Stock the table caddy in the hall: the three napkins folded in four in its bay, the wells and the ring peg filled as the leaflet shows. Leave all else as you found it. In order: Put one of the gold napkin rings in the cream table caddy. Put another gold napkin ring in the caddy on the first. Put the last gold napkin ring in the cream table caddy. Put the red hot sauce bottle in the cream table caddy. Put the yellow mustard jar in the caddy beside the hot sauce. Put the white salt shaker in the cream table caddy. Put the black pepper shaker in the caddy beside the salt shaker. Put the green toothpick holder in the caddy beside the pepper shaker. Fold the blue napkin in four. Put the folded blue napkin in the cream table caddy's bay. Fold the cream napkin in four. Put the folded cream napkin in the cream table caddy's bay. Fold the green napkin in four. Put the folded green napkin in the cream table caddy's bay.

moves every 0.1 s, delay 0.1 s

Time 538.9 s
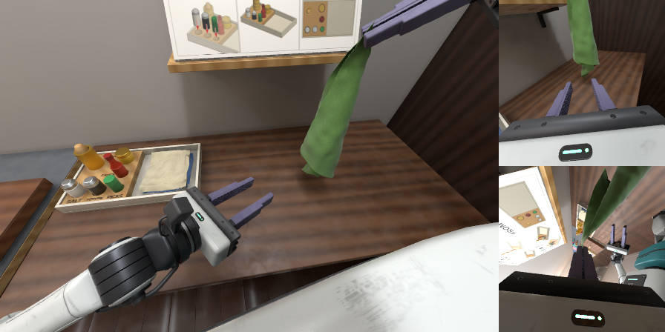C549 R545519332416552511514542410002e630530271 L507584305569531566569500428048e397590230 E481549

hold
hold
hold
hold
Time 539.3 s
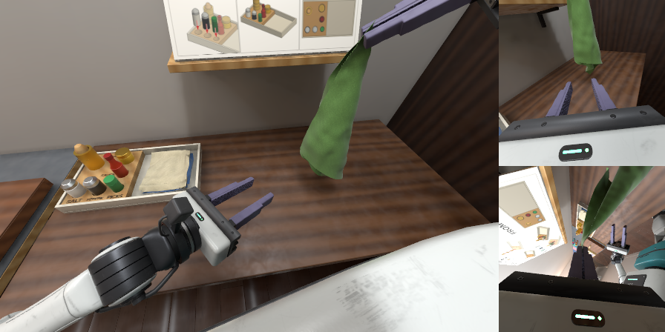C549 R545519332416552511514542410002e630530271 L507584305569531566569500428048e397590230 E481549

hold
hold
hold
hold
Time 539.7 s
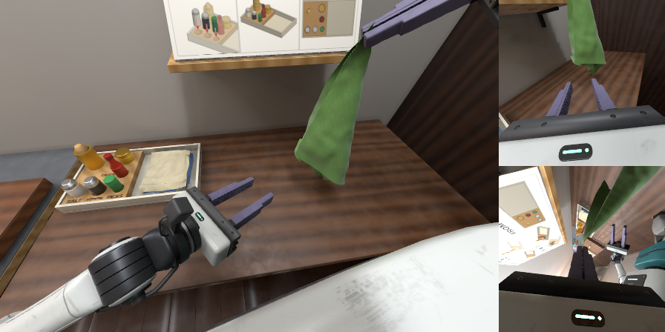C549 R545519332416552511514542410002e630530271 L507584305569531566569500428048e397590230 E481549

hold
hold
hold
hold
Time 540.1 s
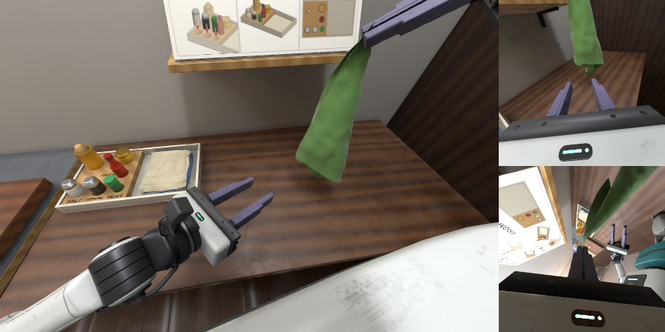C549 R545519332416552511514542410002e630530271 L507584305569531566569500428048e397590230 E481549

hold
hold
hold
hold
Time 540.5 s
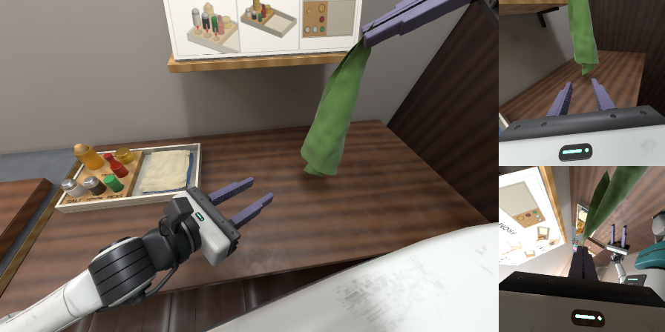C549 R545519332416552511514542410002e630530271 L507584305569531566569500428048e397590230 E481549

hold
hold
hold
hold
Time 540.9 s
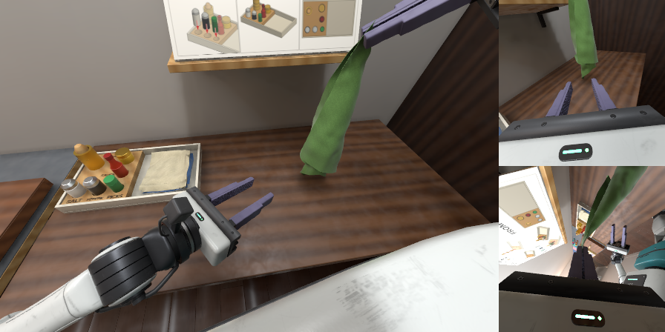C549 R545519332416552511514542410002e630530271 L507584305569531566569500428048e397590230 E481549

hold
hold
hold
hold
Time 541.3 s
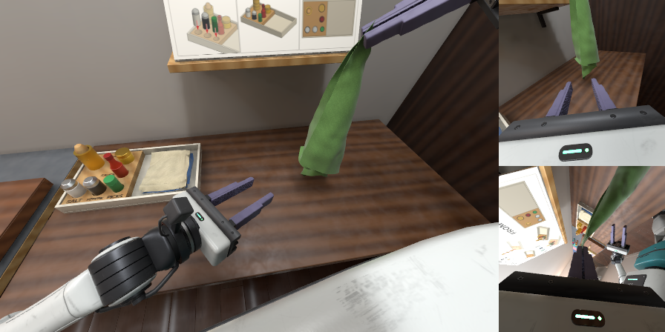C549 R545519332416552511514542410002e630530271 L507584305569531566569500428048e397590230 E481549

hold
hold
hold
hold
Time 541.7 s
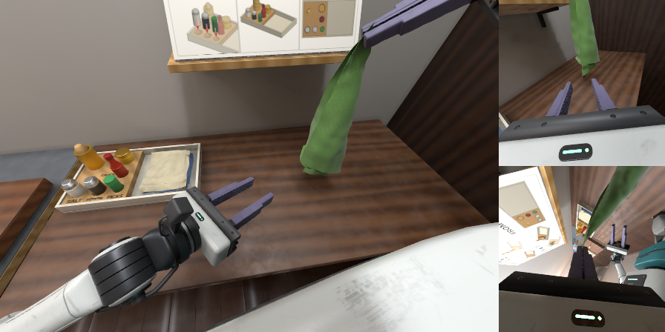C549 R545519332416552511514542410002e630530271 L507584305569531566569500428048e397590230 E481549

hold
hold
hold
hold
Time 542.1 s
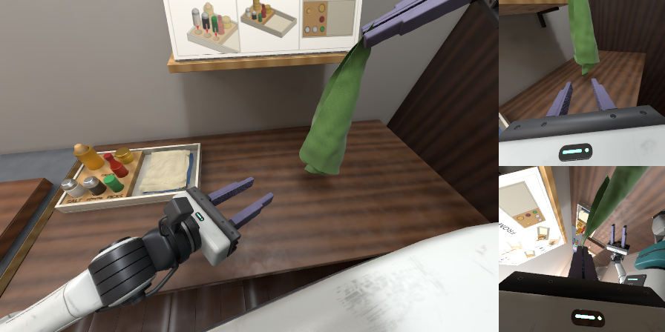C549 R545519332416552511514542410002e630530271 L507584305569531566569500428048e397590230 E481549

hold
hold
hold
hold
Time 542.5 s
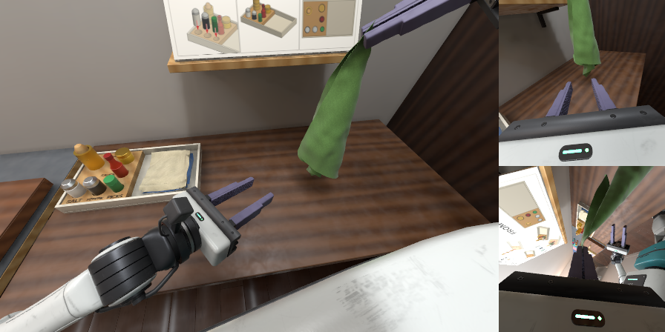C549 R545519332416552511514542410002e630530271 L507584305569531566569500428048e397590230 E481549

hold
hold
hold
hold
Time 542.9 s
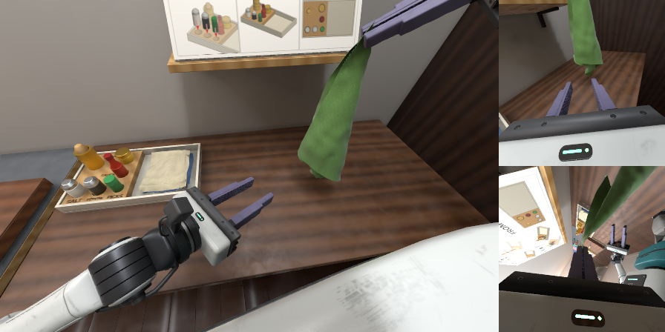C549 R545519332416552511514542410002e630530271 L507584305569531566569500428048e397590230 E481549

hold
hold
hold
hold
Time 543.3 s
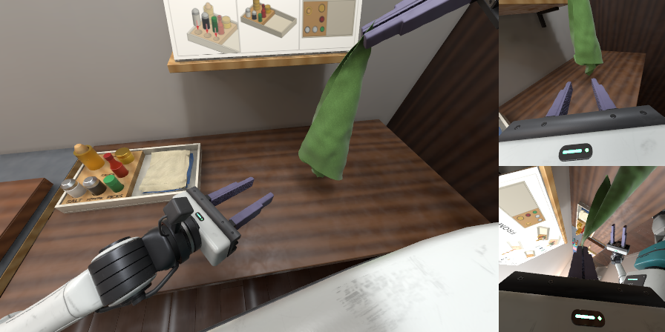C549 R545519332416552511514542410002e630530271 L507584305569531566569500428048e397590230 E481549

hold
hold
hold
hold
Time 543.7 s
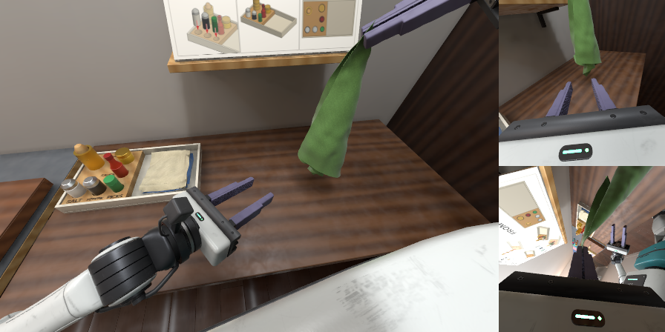C549 R545519332416552511514542410002e630530271 L507584305569531566569500428048e397590230 E481549

hold
hold
hold
hold
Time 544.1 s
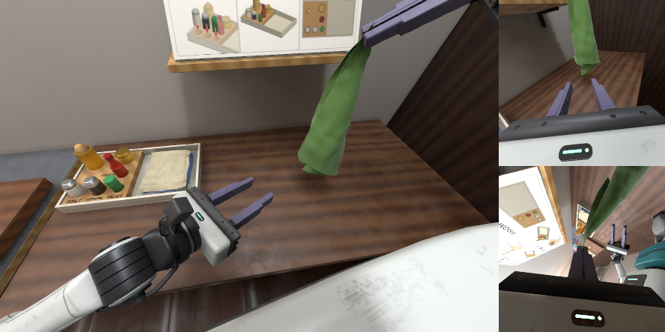C549 R545519332416552511514542410002e630530271 L507584305569531566569500428048e397590230 E481549

hold
hold
hold
hold
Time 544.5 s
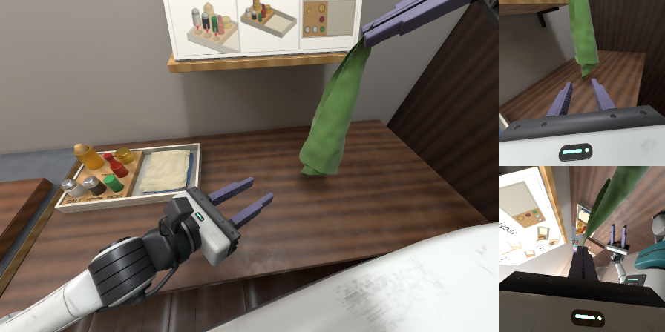C549 R545519332416552511514542410002e630530271 L507584305569531566569500428048e397590230 E481549

hold
hold
hold
hold
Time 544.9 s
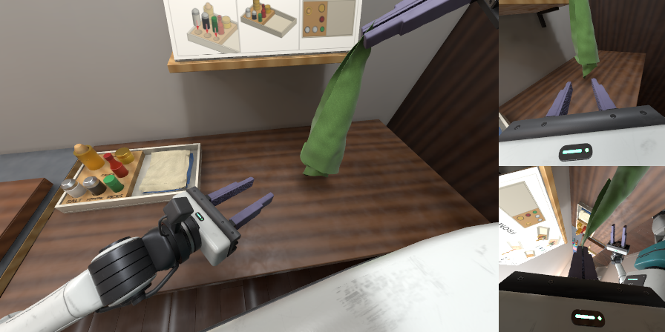C549 R545519332416552511514542410002e630530271 L507584305569531566569500428048e397590230 E481549

hold
hold
hold
hold
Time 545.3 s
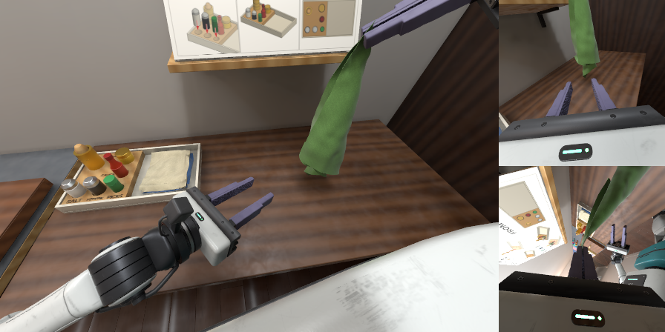C549 R545519332416552511514542410002e630530271 L507584305569531566569500428048e397590230 E481549

hold
hold
hold
hold
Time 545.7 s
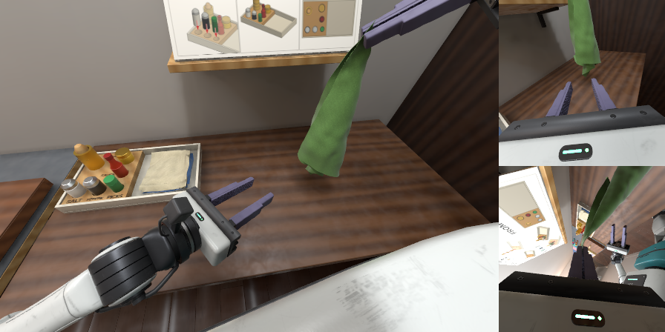C549 R545519332416552511514542410002e630530271 L507584305569531566569500428048e397590230 E481549

hold
hold
hold
hold
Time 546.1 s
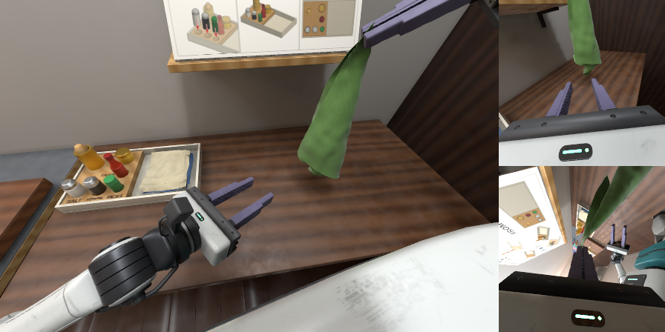C549 R545519332416552511514542410002e630530271 L507584305569531566569500428048e397590230 E481549

hold
hold
hold
hold
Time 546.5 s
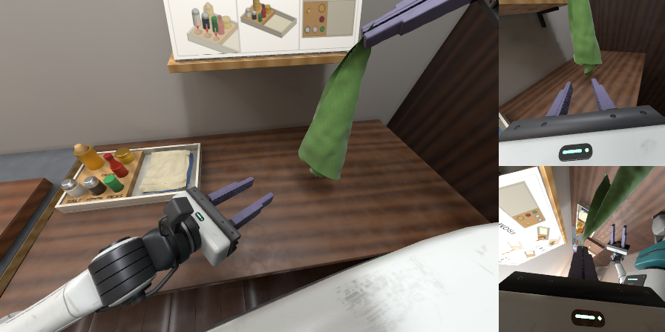C549 R545519332416552511514542410002e630530271 L507584305569531566569500428048e397590230 E481549

hold
R500499500501500500500 L500500501500501500500
R500499500503499499500 L501501501
R500500500505498499500 L501501502501502500500
R500501500507496498500 L502501503501503500500
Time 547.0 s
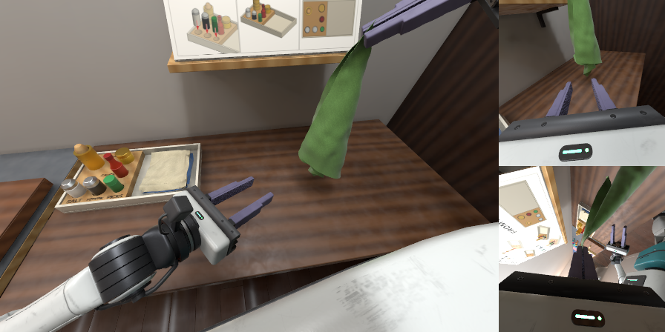C549 R545519332416553512515544411002e630530271 L507584305569531565568500427048e397590230 E481549

R500500500508495498500 L502502504500503500500
R500500500508495498500 L503502504500503499500
R500500500508495497500 L503501504500504499500
R500500500508495497500 L502501504500504500500
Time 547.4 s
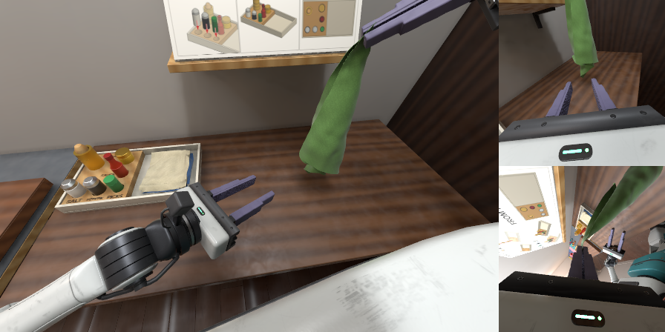C549 R545519332417554513523554419002e629529272 L508585307573530561564500423048e395587233 E481549

R500500500509496497500 L502501504500503500500
R501501500509496498500 L503502504500503500500
R501500500508495498500 L503501504501503500500
R500500500508495497500 L503501504501503499500
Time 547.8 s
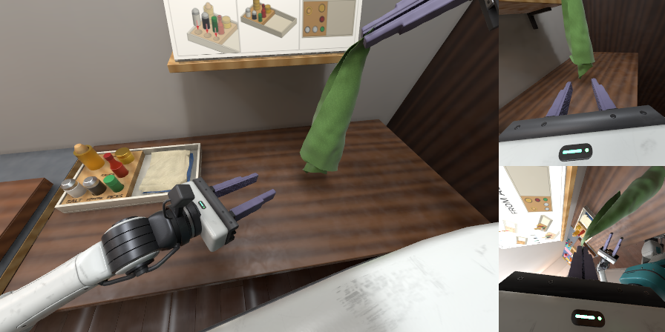C549 R545519332418556514530562428002e629529272 L509586308576530558561500421048e394585235 E481549

R499500500509495497500 L502502504500504499500
R500500500509495498500 L502502504500504500500
R500501500508495498500 L503501504500503500500
R500501500508495497500 L503501504500503500500
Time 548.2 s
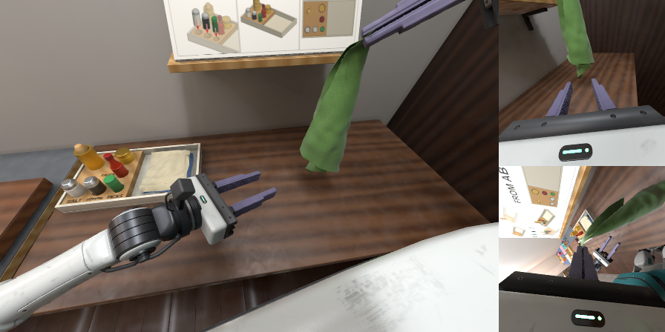C549 R545519332419557515538570439002e629529272 L510586310579529554557500418048e392581238 E481549

R500500500509495497500 L503502504500503500500
R500500500509495498500 L502501505500503499500
R500500500508495498500 L503501504500504499500
R500500500508495497500 L502501504501504500500
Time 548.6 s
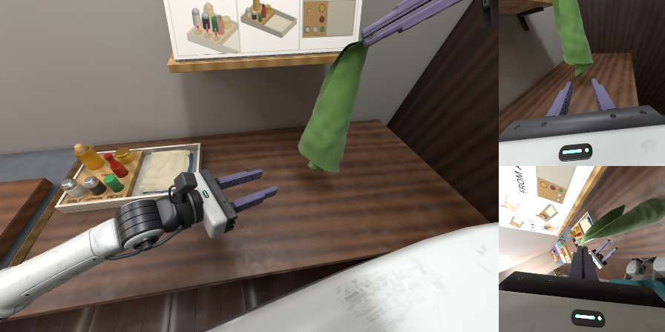C549 R545519332420558516545575452002e629529272 L511587312582529550553500415048e392578241 E481549

R500500500509495497500 L502502504501503500500
R500500500509496498500 L502502504500503500500
R500502500508496498500 L503501504500503500500
R500504500507496498500 L503502504500503500500
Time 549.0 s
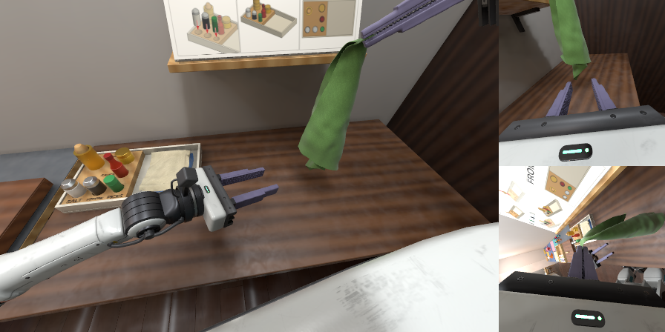C549 R545519332421559518551579465002e629529272 L512588314584528546548500412048e391572245 E481549

R500508500506496498500 L503504504500503500500
R500510500505497498500 L503504504500502500500e500486511
R501511500504497498500 L504504504500502500500e501488510
R501511500504498499500 L504503504e502490509
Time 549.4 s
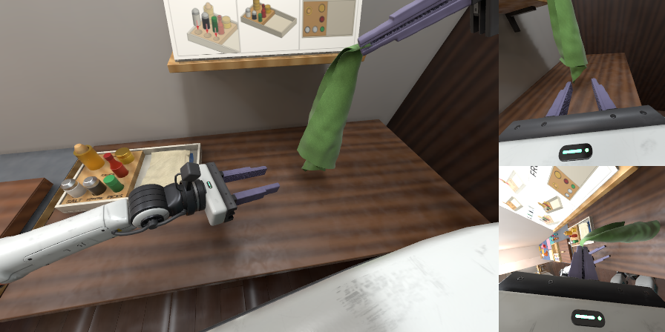C549 R545522332422560520555580476002e630530271 L514589316586528543545500410048e390567250 E481549

R500509500503499499500 L502503503500501500500e501492506
R500506500502499499500 L501502502
hold
hold
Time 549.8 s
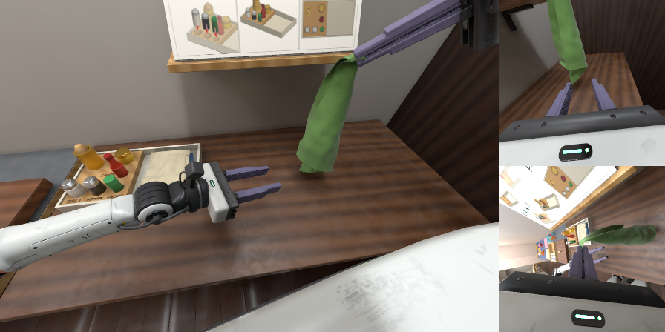C549 R545526332423560521557580481002e631531268 L515590317587528541543500410048e391563253 E481549

hold
hold
hold
hold
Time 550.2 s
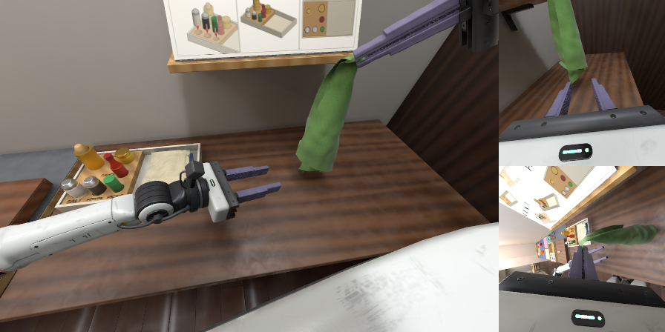C549 R545526332423560521557580481002e631531268 L515590317587528541543500410048e391563253 E481549

hold
hold
hold
hold
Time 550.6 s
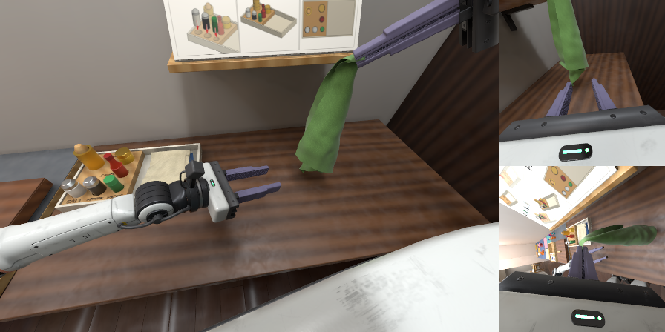C549 R545526332423560521557580481002e631531268 L515590317587528541543500410048e391563253 E481549

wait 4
L504499500500503499500
L505498503500504499500e504453525
L508498505500504499500
L502499507500504500500e525420535
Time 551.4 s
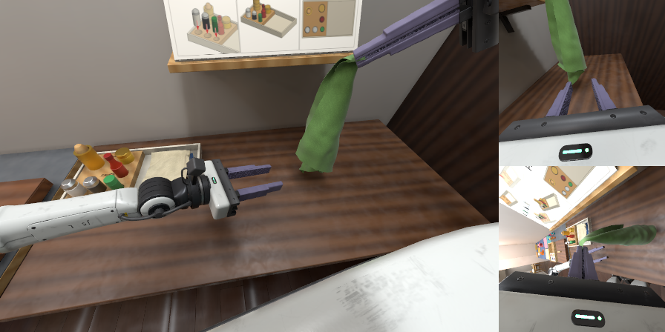C549 R545526332423560521557580481002e631531268 L517590318589526538539500408048e392553258 E481549

L495499511500503501500e524437522
L497498511500503501497e519465512
L502498511500506500500e522478512
L505496515500509500500
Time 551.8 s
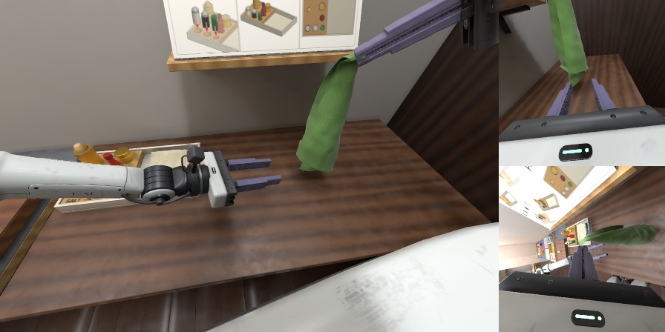C549 R545526332423560521557580481002e631531269 L517588322591526533534500406048e402528269 E481549

L506496516500510500500
L505495517500510500500e526494511
L505495517500510499500e520506509
L505496517500510499500e521510509
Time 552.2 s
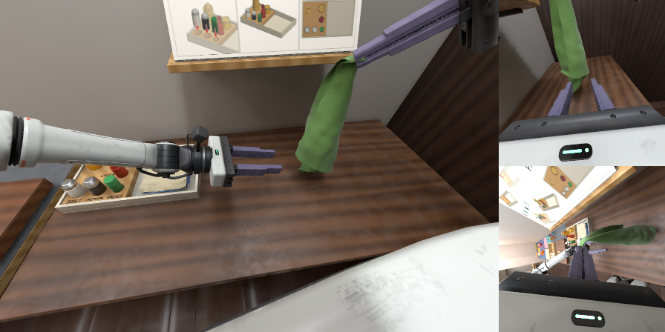C549 R545527332423560521557580481002e631531268 L519587330595526518518500402045e415521274 E481549

L507497516500509499500
L509499514500509499500
L513501511500508500500
L517502508500508500500e524524506
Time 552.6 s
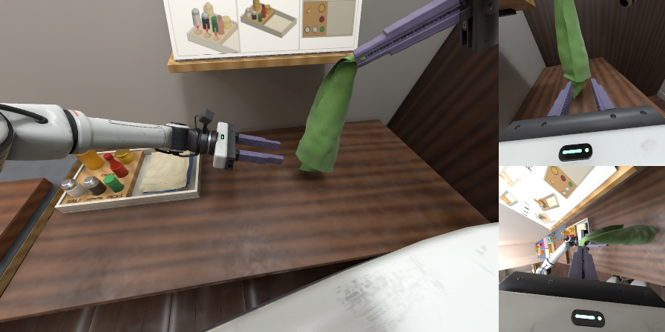C549 R545526332423560521557580481002e631531268 L523586336597525501501500400045e430528279 E481549

L518504506500507499500e524525505
Re500499500 L518504505500505499500e524523503
L517503503500503500500e518518501
L515504501500502500500
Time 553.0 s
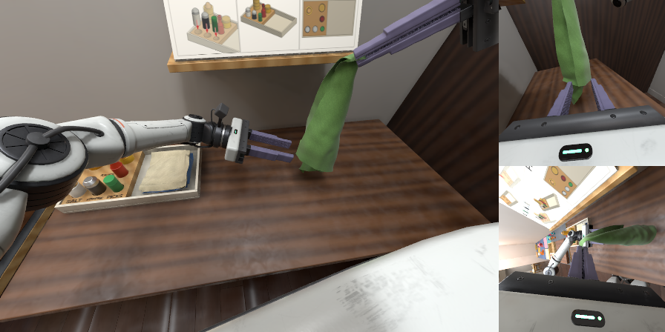C549 R545526332423560520557580481002e631531269 L530587338597524493493500400045e438536281 E481549

L514504500
L513504500
L512503500
L511502499
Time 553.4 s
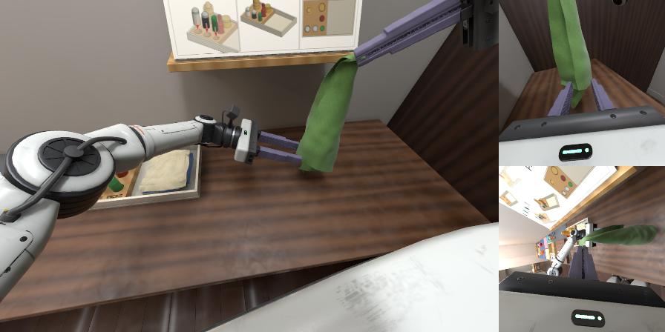C549 R545526332423560521557580481002e631531269 L536589338597524491491500400045e444541281 E481549

L509502500
L506501500
L503501500
hold
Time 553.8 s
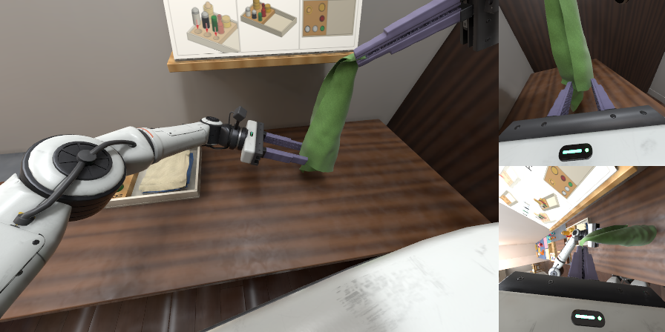C549 R545526332423560521557580481002e631531269 L540589338597524492492500400045e447542281 E481549

hold
hold
hold
hold
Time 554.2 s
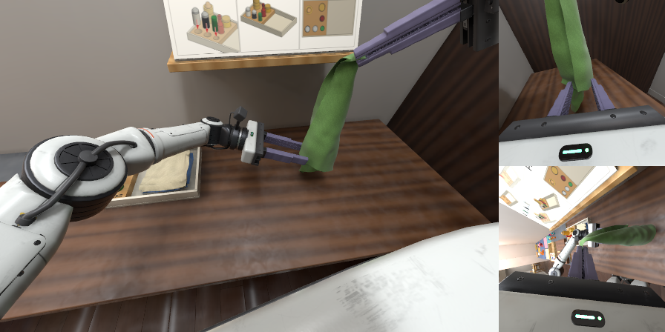C549 R545526332423560521557580481002e631531269 L540590338597524492492500400045e447542281 E481549

hold
hold
hold
hold
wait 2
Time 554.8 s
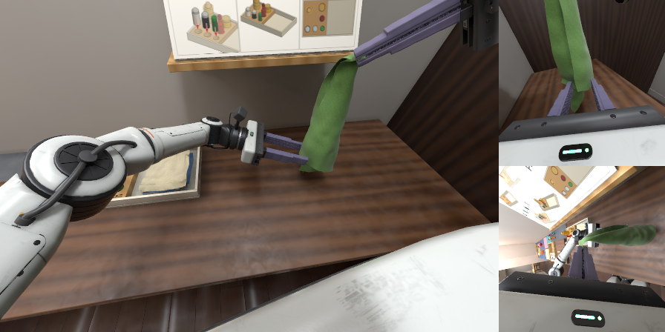C549 R545526332423560521557580481002e631531269 L540589338597524492492500400045e447542281 E481549

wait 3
L500501498
L500501497500500500497
L499501496
L499502493500500500494
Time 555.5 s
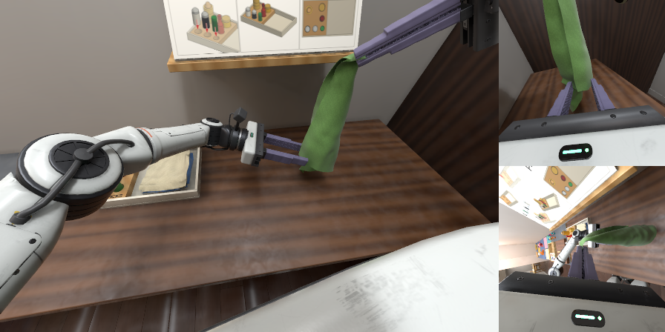C549 R545526332423560521557580481002e631531269 L540590337597524492492500400045e446542281 E481549

L500503492
L500502492500500500497
L501502491
L501502491
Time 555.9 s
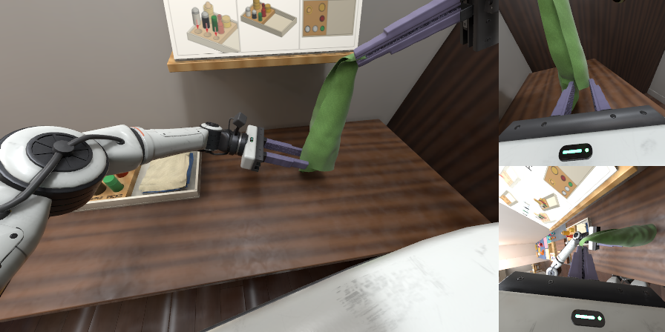C549 R545526332423560521557580481002e631531269 L540591333597524492492500400036e443539281 E481549

L501501491
L501501492
L500501494
L500501496
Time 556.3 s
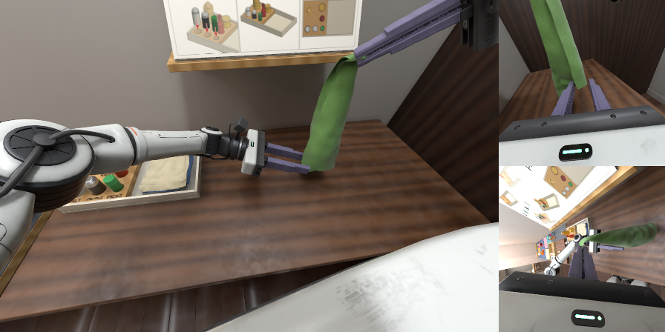C549 R545526332423560521557580481002e631531269 L540592330597524492492500400036e439537281 E481549

hold
hold
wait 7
L501500500
L503500500
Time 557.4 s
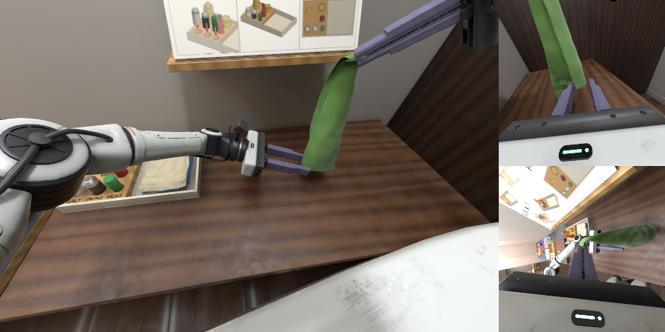C549 R545526332423560521557580481002e631531269 L540592329597524492492500400036e439537281 E481549

L504500499
L506500499
L507500499
L506500499
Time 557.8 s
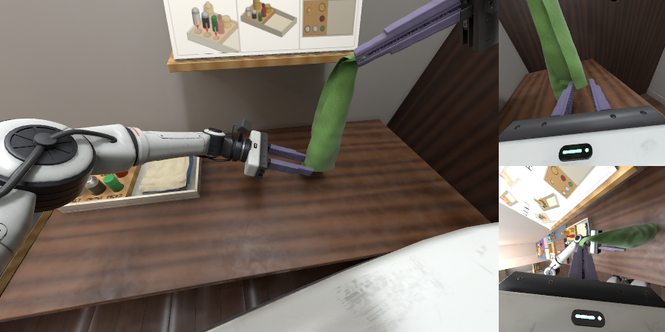C549 R545526332423560521557580481002e631531269 L543592329597524492492500400036e440537281 E481549

L504500499
L503500499
hold
hold
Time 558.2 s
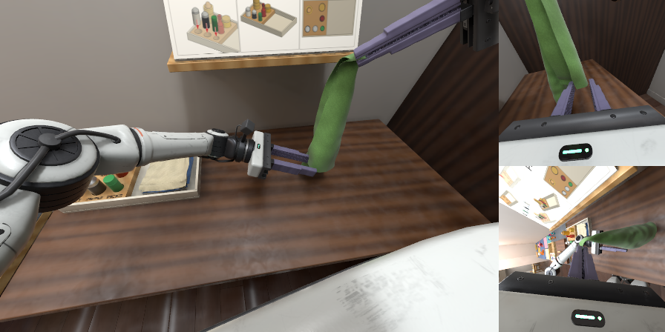C549 R545526332423560521557580481002e631531269 L544592328597524492492500400036e441537281 E481549

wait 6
L501499501500500500490
L501499501500500500481
L501500501
L501500501500500500490
L501500501500500500491
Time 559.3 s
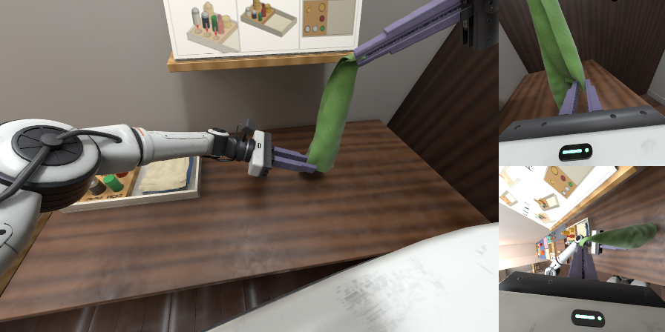C549 R545526332423560521557580481002e631531269 L545591329597524492492500400016e442537281 E481549

L501500501500500500492
L501500501500500500495
L501500501
hold
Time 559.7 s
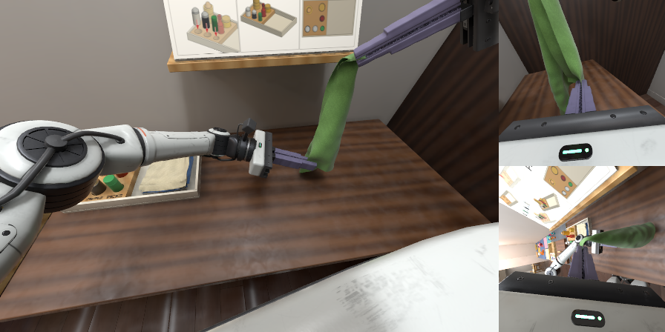C549 R545526332423560521557580481002e631531269 L545591329597524492492500400002e443538281 E481549

hold
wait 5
R500500499 L498499500500498500500
R500500499499501500500 L495498498500495500500
R500501498497502501500 L491497496500492499500
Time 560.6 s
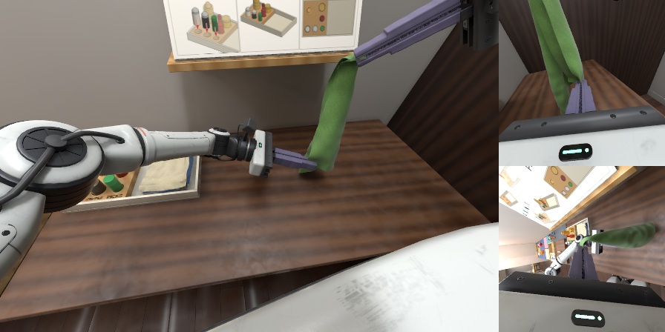C549 R545526332423560521557580481002e631531268 L544591329597524494494500400002e439536281 E481549

R500501497496502501500 L488496495500490499500
R500502497496502500500 L486496494500489499500
R500502497496503500500 L485496493500488499500
R500501497496503500500 L484495493500487499500
